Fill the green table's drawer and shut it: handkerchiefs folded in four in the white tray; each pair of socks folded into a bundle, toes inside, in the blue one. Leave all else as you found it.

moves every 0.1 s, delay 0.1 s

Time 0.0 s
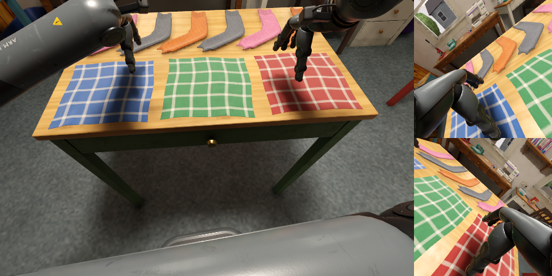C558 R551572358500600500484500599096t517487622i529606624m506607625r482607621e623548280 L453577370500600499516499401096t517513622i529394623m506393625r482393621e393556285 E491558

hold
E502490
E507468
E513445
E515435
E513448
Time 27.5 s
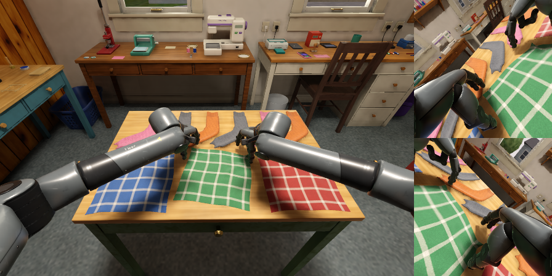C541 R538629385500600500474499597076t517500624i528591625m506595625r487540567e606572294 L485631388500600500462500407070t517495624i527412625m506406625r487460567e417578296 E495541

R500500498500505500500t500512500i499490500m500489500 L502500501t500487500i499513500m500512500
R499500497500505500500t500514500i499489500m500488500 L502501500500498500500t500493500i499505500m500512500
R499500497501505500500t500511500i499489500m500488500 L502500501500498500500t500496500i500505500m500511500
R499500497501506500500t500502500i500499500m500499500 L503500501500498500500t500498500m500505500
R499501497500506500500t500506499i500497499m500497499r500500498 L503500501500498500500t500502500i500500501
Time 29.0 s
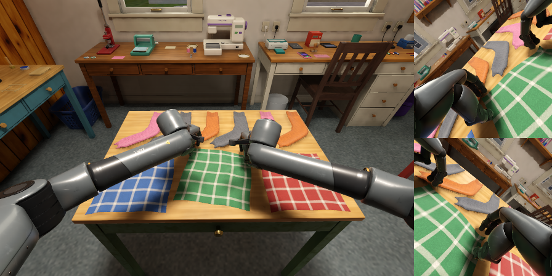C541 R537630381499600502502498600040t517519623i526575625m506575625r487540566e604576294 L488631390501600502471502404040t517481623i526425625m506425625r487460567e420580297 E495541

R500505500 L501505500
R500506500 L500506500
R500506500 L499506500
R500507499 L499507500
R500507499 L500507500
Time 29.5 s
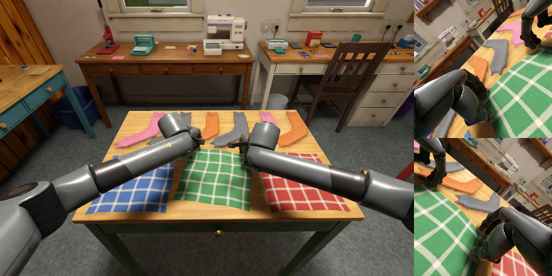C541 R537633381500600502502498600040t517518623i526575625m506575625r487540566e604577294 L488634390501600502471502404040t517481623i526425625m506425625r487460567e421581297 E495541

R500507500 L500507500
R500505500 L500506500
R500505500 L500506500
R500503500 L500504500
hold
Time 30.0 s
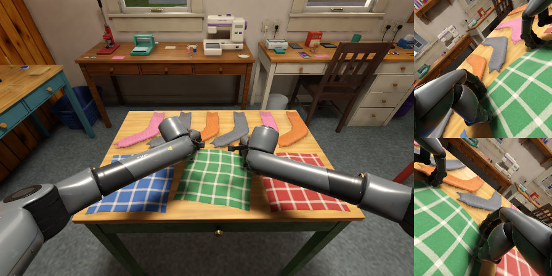C541 R537635381499600502502498600040t517518623i526575625m506575625r487540566e603579294 L488637390501600502471502404040t517482623i526425625m506425625r487460567e422582297 E495541

hold
R500503500t500502500i500498500m500498500 L500503500t500498501i500503500m500502500
Rt500507500i499492500m500492500 Lt500493501i499509500m500508500
Rt500512500i499489500m500488500 Lt500489500m500512500
Rt500503500i500499500m500499500 Lt500489500i499507500m500505500
Rt501509499i500497499m500497499r500500498 Lt501494500i500505500m500505500
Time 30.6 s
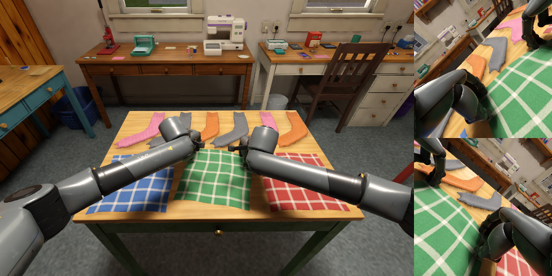C541 R537635381499600502502498600028t517523624i525568625m506568625r487540566e603579294 L489637390500600502471502404029t516477624i525432625m506432625r487460567e422582297 E495541

Rt501515496i499493498m500494497r500500497 Lt501496500
Rt502516496i499491498m500491497 Lt501495499i500505499m500505499r500500499
Rr500500497 Lt501488497i499507498m500507498r500500497
Rt501506499i500496500m500497500r500500497 Lt501488497i499507498m500507498
Ri500497500m500498500 Lt500502501i500497501m500498501r500500501
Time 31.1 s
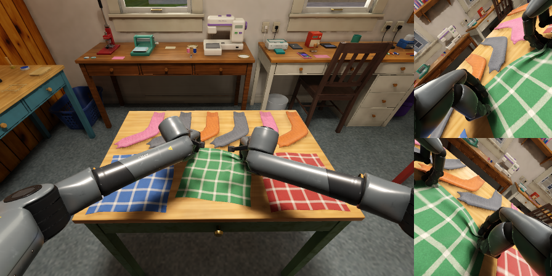C541 R537636381499600502502498600003t518540620i525560623m506560622r487540563e603579294 L488637390500600502471502404012t517468623i525440624m506439624r487460566e422582297 E495541

Rm500498500r500500497 Lr500500502
Ri500498500m500498500 Lt500510502i501494501
Rt499498501i500499500m500499501r500501497 Lt500509501i500496500
Rt499496501i500500501m500500501 Lt500508501
R500501501500500499500t499495502m500501501 Lt500507501i500499500
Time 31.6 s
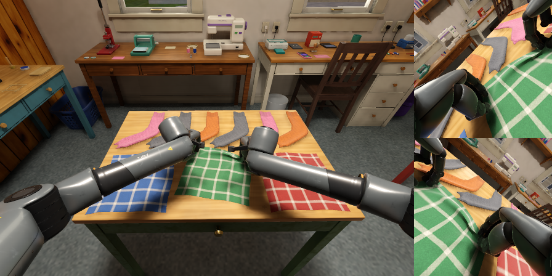C541 R537636381499600502502498600000t518542620i524558623m506558622r487541559e603579294 L489637390501600502471502404014t517468623i525437625m506437625r487460567e422582297 E495541

Ri500501501m500501501r500501500 Li500501500
Rt499496502m500501501r500500502
Rr500500503 Lt499504501
Rr500499503
Rt500501500i500500501m500499500r500499503 Lt499509501i500495500m500495500
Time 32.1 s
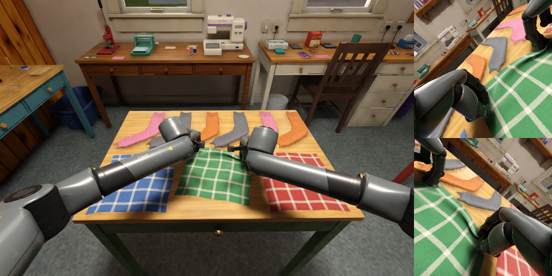C541 R537636381500600502502498600004t517537622i524557624m506559624r487541560e603579294 L489637390501600502471502404018t517471623i525437625m506437625r487460567e422582297 E495541

Rt500505498i500497499m500496499 L500501500t499515501i501489500m500489500
R500501500t501511496i500494498m500494497r500501499 L500500500t500523500i501485500m500484500
Rt501512496m500494497r500500497 L500498500t500524499i501486500m500485500
Ri500495498m500496498r500500497 L499496499t501519498i501491500m500491500
Rt501509497r500501497 L500494500t500505499
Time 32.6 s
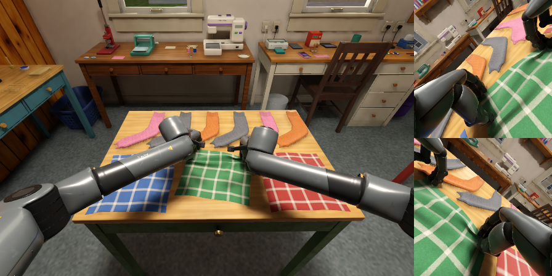C541 R537636381500600502502498600000t517540621i524556624m506555622r487541561e603579293 L489637390500600501471501404053t517491624i526423625m506422625r487460567e422582297 E495541

Rm500496499r500501498 L500495500t500494500
Rr500501498 L501496501t500490501
Rr500501499 L501497501
Rr500501499 L502497502t500495500
L503497503
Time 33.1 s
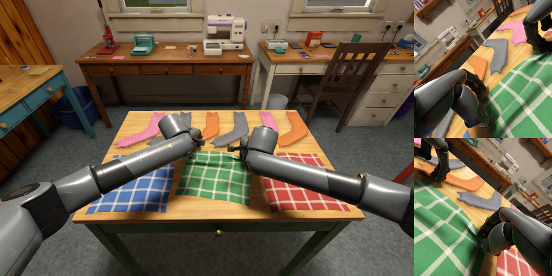C541 R537636381500600502502498600000t517541621i524556624m506555623r487542557e603579294 L489634390501600502471502404056t517491624i527418625m506418625r487460567e422581297 E495541

L504498504
L504499504
L504499504
L503499503
hold
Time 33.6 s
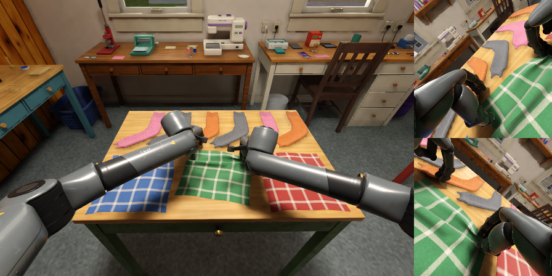C541 R537636381500600502502498600000t517541621i524556624m506555623r486543557e603579294 L491633392500600502471502404053t517488623i527418625m506418625r487460567e425580299 E495541

hold
L500498499500499500500
L499496498500498500500
L498495498500497500500
L498495497500496500500
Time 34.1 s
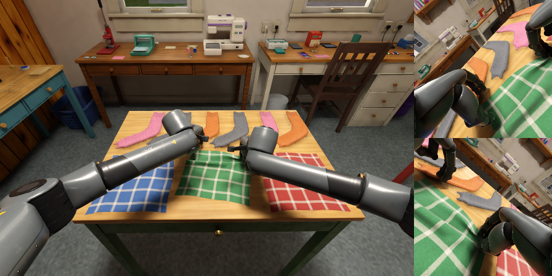C541 R537636381500600502502498600000t517541621i524556624m506555623r486543557e603579294 L491632392500600502473502404053t517488623i527418625m506418625r487460567e424580298 E495541

L498497496500496500500
L498499496500496500500
L498501495500496500500e496500499
L498502495500495500500
L498503496500496500500
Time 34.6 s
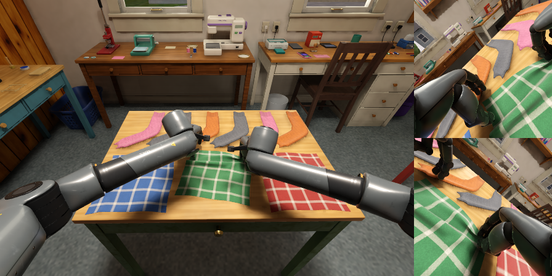C541 R537636381500600502502498600000t517541621i524556624m506555623r486543557e603579294 L490631390500600502480502402053t517488623i527418625m506418625r487460567e423581298 E495541

L499504498500497500500
Rt502509497 L500506499
L500508500
L500509500
L500509500
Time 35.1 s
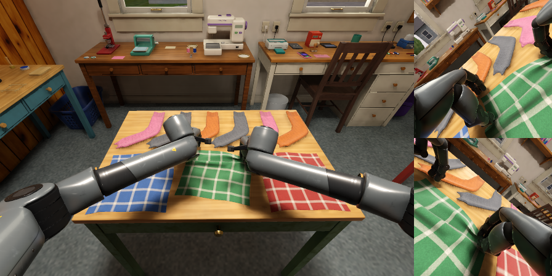C541 R537636381500600502502498600000t517541622i524556624m506555623r486543557e603579294 L489634389500600502485502401053t517488623i527418625m506418625r487460567e423583297 E495541

L500509500
L500508500
hold
hold
Lt500501500
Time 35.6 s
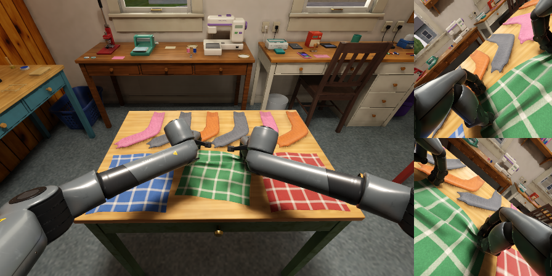C541 R537636381500600502502498600000t517541622i524556624m506555623r486543557e603579294 L489637389500600502485502401053t517488623i527418625m506418625r487460567e423584297 E495541

hold
Lt500497500i500503500m500503500
L500503500499500503500t500492500i499508500m500509500
L500503500498499505500t500497500i500501500m500501499
Lt500492500i500503500m500502499r500500499
L500503501499500501500t501486498i500505499m500505498r500500497
Lt501483497i500507499m500508498
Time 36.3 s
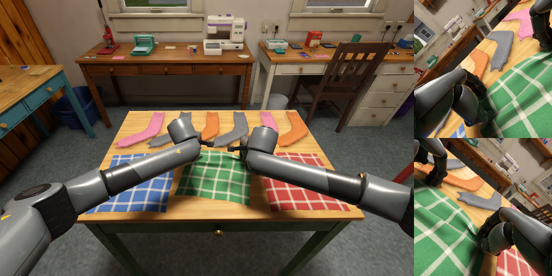C541 R537636381500600502502498600000t517541622i524556624m506555623r486543557e603579294 L489637389496600500485500401045t517484623i526424624m506422624r487460567e425583298 E495541

Lt501486498i499507499m500508499r500500497
Lt501491499i499508500m500506500r500500497
Lt500494499i499507499m500505500r500500497
Li499506500m500504500r500500497
Lt500500501r500500497
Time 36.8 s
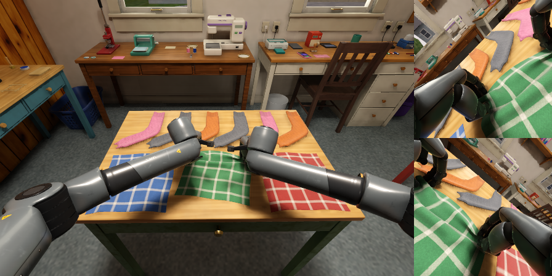C541 R537636381500600502502498600000t517541622i524556624m506555623r486543557e603579294 L490637389496600500485499401015t518464621i525433623m506434623r487460561e426583298 E495541

L499502499t500503502i500501501m500501501
Li500502500m500501501r500499498
L499502499t500495499i500505499m500504500
Lt501490497i499507498m500506498r500499499
Li499507498m500506498r500499499
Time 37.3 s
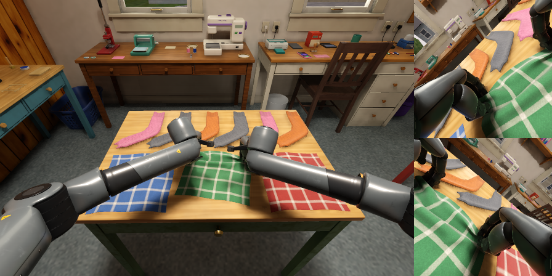C541 R537636381500600502502498600000t517541622i524556624m506555623r486543557e603579294 L490637389496600500485499401014t518466622i525435624m506436623r487459558e425583298 E495541

Lt500494498
Li500503500m500502500r500499499
Lm500502500
Lt500497500i500503500
Li500504500m500502500
Lt501495499i500504499m500503500
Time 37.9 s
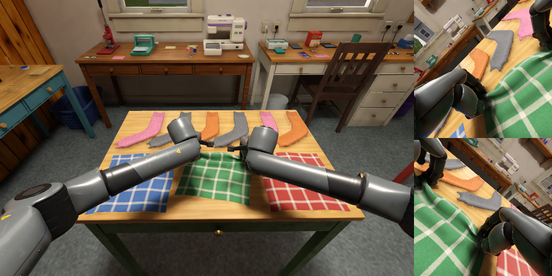C541 R537636381500600502502498600000t517541622i524556624m506555623r486543557e603579294 L489637389496600500485499401000t517458620i525442623m506443622r486457557e425583298 E495541

Li500505499
Lt501494498m500503499
Li500505499
L500501500m500503499
R500498500 L500499500500500500500t501494498i500505498
R500496499 L500496499t501493498i500505498
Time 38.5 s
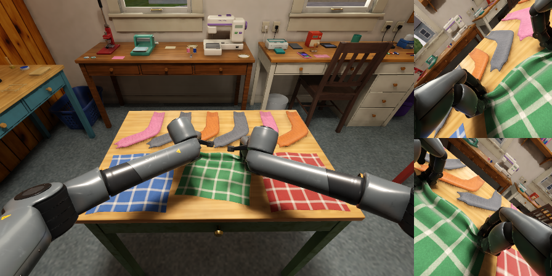C541 R537636381500600502502498600000t517541622i524556624m506555623r486543557e603579294 L489637389496600500485499401000t517457621i524442624m506445622r486457557e425583298 E495541

R500494499 L499494499501500499500
R500492498 L499492498501501498500m500503499
R500491498501500500500 L499492497501501498500i500506499
R499492497 L500491497501500498500
R499492497 L499492497501500498500
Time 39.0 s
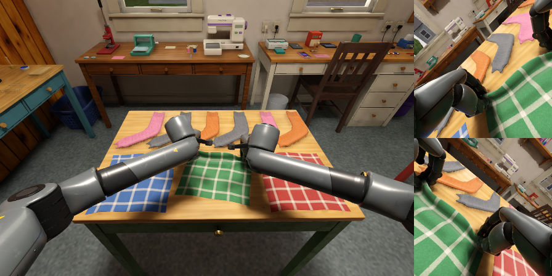C541 R537632380500600503502497600000t517541622i524556624m506555623r486543557e604577293 L489634388498600501484501401000t517457621i524442624m506445623r486457557e423582297 E495541

R499492497 L499491497501501498500t502492497m500504499
R499491496501500500500e504493499 L499491496502501499500i500506498
R500491495502500500500 L499491495502501499500
R500491494503499500500 L499491493502501499500t502491497
R499492492 L498491493503501500500
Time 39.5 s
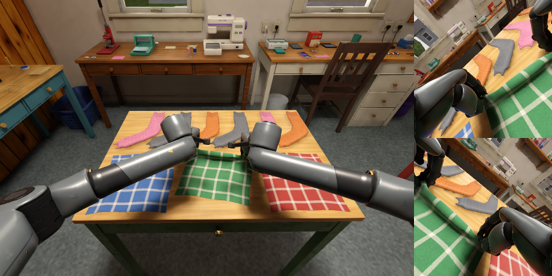C541 R536628379500600505502495600000t517541622i524556624m506555623r486543557e606575292 L489630386501600504483504402000t517458621i524443624m506446623r486457557e419582295 E495541

R498491492502500500500 L498491492503501500500i499507498m500504498
R498491491503500500500m500496498 L498492491503501499500e488498495
R498492490504500500500 L498493490503501499500
R499494490503500500500 L498494489503502500500t502490496
R499495489503499499500 L498494489503502500500
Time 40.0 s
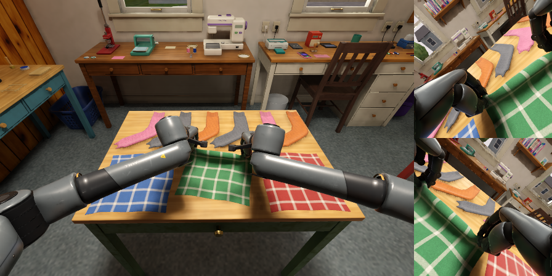C541 R536623374500599511502489599000t517541622i524556624m506555623r486543557e610574289 L488625381502599510481510402000t517458622i524444624m506446623r486457557e412582292 E495541

R499495489504499499500 L498495489504502499500
R498496488504500500500 L497496488504502499500
R498497487505500500500 L497497487504502499500
R498498487505499500500 L497497487504502499500
R498499487504499500500 L497498487504502499500
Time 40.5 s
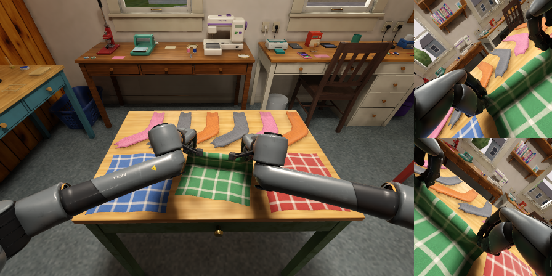C541 R535621368500598518501482598000t517541622i524556624m506555623r486543557e612575286 L486623376504599517478517404000t517458622i524444624m506446623r486457557e408584287 E495541

R498500487504500500500 L497500487504502499500
R498501487504500500500 L497501487504502499500
R498502487504499499500 L497502488504502498500
R498502487505499499500e504501493 L497503488504502498500
R499504488505500500500e504501493 L497503488505501499500
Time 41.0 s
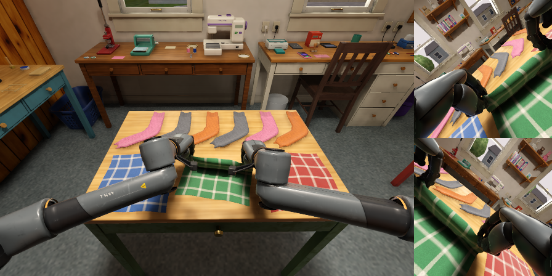C541 R534621361500597526500474597000t517541622i524556624m506554623r486543557e614576281 L485622369507597524475525406000t517458622i524444624m506446623r486457557e402586281 E495541

R499504488504500500500 L498504488504501499500
R499504489504500500500 L498504489504502499500
R498504490504499500500 L497504489504502499500e492502488
R498505490503499500500 L497504490503502499500
R499505490503500500500 L498505490503502499500
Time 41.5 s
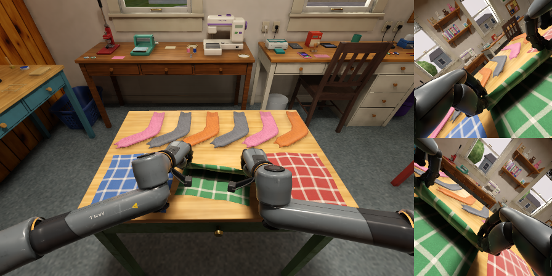C541 R533623355499594534499466594000t517541622i524556624m506554623r486543557e616578277 L484624363510594532473534410000t517458622i524443624m506446623r486457557e397589272 E495541

R499505491503500500500 L498505491503501499500
R499505491503500500500 L498506492502501499500
R499505492503499500500 L498505493502501499500
R499506493 L498505493503501499500
R499506494502500500500 L498506494503501499500
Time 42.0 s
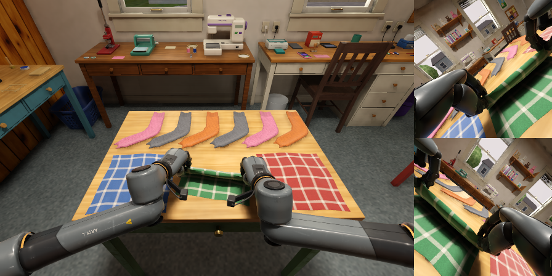C541 R532625351499592539499461592000t517541622i524556624m506554623r486543557e617580274 L483627359512592536471538412000t517458622i524443624m506446623r486457557e395592268 E495541

R499506494502500500500 L499505494502501499500
R500505495502500500500 L499505495502501499500
R500504496502500500500 L499504496
R500503497
hold
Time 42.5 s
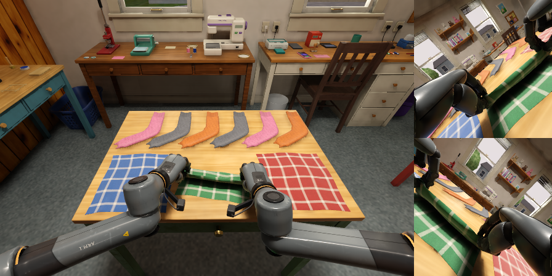C541 R532628348499591542498457591000t517541622i524556624m506554623r486543557e617582272 L482630356514591540471542414000t517458622i524443624m506446623r486457557e395594263 E495541

L500500500
hold
hold
Rt501509497
hold
hold
Ri499494498
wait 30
R500501501t501507497i500495498m500498499 L500501500t501492498i500505498m500503499
R500502501t500495500i500505500m500507501r500499504 L500502501t500505501i500496500m500493501r500501503
R500502501t500481502i502516501m500518502r500500506 L500503501t500520502i502484501m500482502r500500506
R500502501t500475502i502520501m500521502r500498509 L500502501t500526502i502482500m500479501r500502509
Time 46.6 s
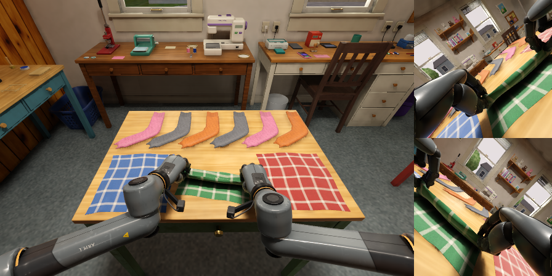C541 R532629348499591543498457590001t517540621i525558623m506558623r487542559e616582272 L482630356514591540471542414001t517459622i525442624m506443623r487458558e395594263 E495541

R500502501i502516501m500516501 L500502501i502484500m500483501
R500502501m500508500 L500502501m500492500
hold
Ri500501500 Lr500500501
L500500500
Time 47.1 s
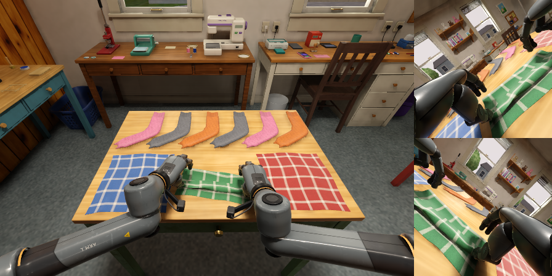C541 R532630349499591542498457591045t517516623i526577625m506577625r487541566e616583272 L482631357514591540471542414045t517484624i526423625m506423625r487459567e395595263 E495541

hold
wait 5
R499499498498500500500 L500499497498500501500
R498499496495500500500 L501499495496500502500
R498498495493500500500 L501498493494500503500
R497497494492499500500 L501498492492501503500
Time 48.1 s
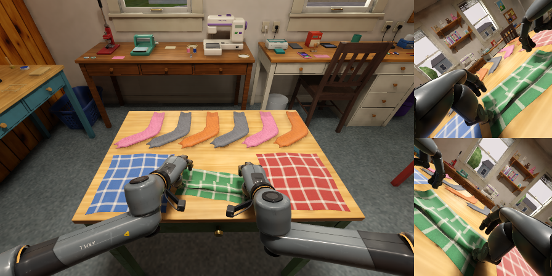C541 R532629347499593537498463593045t517516623i526577625m506577625r487541566e616582273 L482631355512593535470537412045t517484624i526423625m506423625r487459567e395593265 E495541

R496497494491499499500 L501498491491501504500e496485512
R496497494490500499500 L501498491491501504500e497485513
R496498494489500500500 L500498492490500505500
R496498494489499500500e499492509 L501499492490501505500
R497498495489499500500 L502498493489501504500
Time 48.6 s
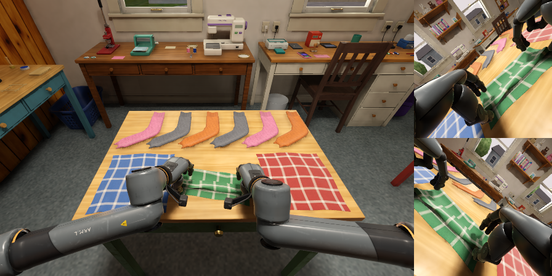C541 R530628344499598521497479598045t517516623i526577625m506577625r487541566e616580275 L483630350506598520467521408045t517484624i526423625m506423625r487459567e393587270 E495541

R497498496488500500500 L501499494489501504500
R497499496488500500500 L501499495489501505500
R497499497488499500500 L501499496489500505500
R498499498488499500500 L501499497489500505500
R499499500489500500500 L501499498490501505500
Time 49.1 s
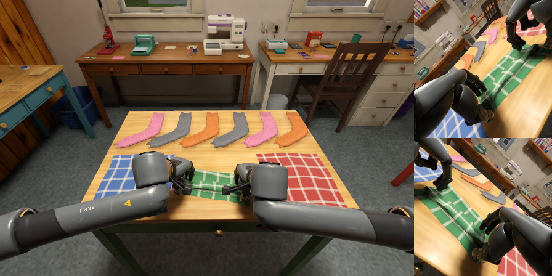C541 R529628341500600497496503600045t517516623i526577625m506577625r487541566e614577281 L483630346497600498464497407045t517484624i526423625m506423625r487459567e396581279 E495541

R499499500490500500500 L501499500490501504500
R499500500490500500500 L501500501491500503500
R500505501493500500500 L500505500494500502500
R500510501 L500510500
R500514500 L500514500
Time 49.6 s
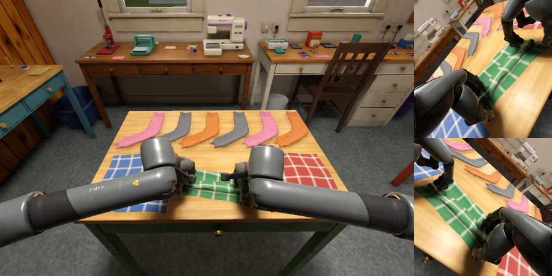C541 R528630340500599483496517598045t517516623i526577625m506577625r487541566e612577284 L483632346492599485464483408045t517484624i526423625m506423625r487459567e399580283 E495541

R500515500 L500515501
R501510502 L500510502500500501500
R501503505 L501503505
R501501507 L501502507m500499500
R501501508i500501500 L501502509i500497500
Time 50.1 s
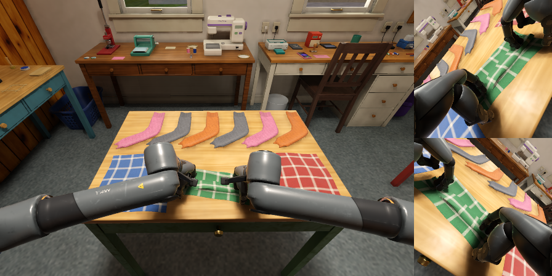C541 R529634342500599483496517599044t517516623i526577625m506577625r487541566e611579284 L484636348491599485464483408044t517484624i526425624m506423624r487459567e401581284 E495541

R502500509 L501502509
R502500510e499496505 L501502510i500496501
R502501511i500502500 L501502510
R502501511 L501502510i500496501m500498501
R502500510 L501502511i500495501
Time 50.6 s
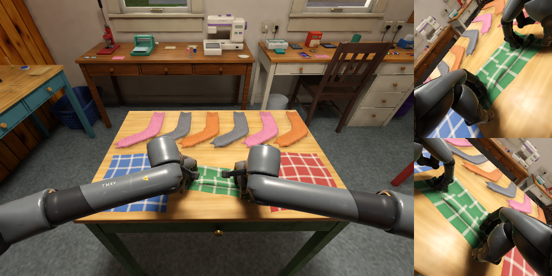C541 R529634348500599483496517599045t517516623i526577625m506577625r487541566e611577286 L484635353491599485464483408044t517484624i526424625m506423625r487459567e403581286 E495541

R502500510 L501502511m500499500
R501501510 L501502510i500495500e504496505
R501501509 L501503508
R501501507 L501503507
R502500506 L500502506
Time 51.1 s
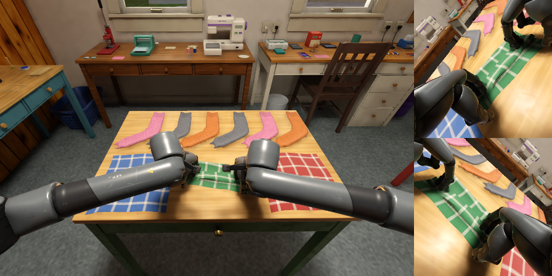C541 R530634352500599483496517599045t517516623i526578625m506577625r487541566e610577288 L485636357491599485464483408045t517484624i526423625m506422624r487459567e406580288 E495541

R501500504 L500502504m500501500
Li500496500
hold
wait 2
R500497501 L499499501i500496501
R500494500i500500501 L499495500
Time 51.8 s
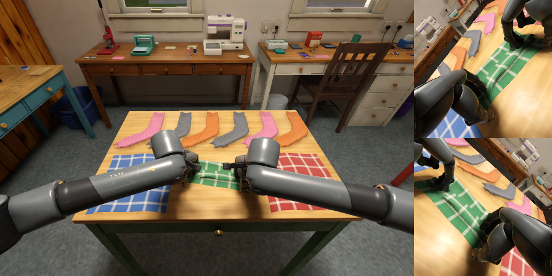C541 R530634353500599483496517599045t517516623i526578625m506577625r487541566e609577288 L485636358491599485464483408045t517484624i526422624m506423624r487459567e406580289 E495541

R500492500i500499500 L500493500
R500492500 L500492500i500502500
R500495500 L500494500i500504500
hold
hold
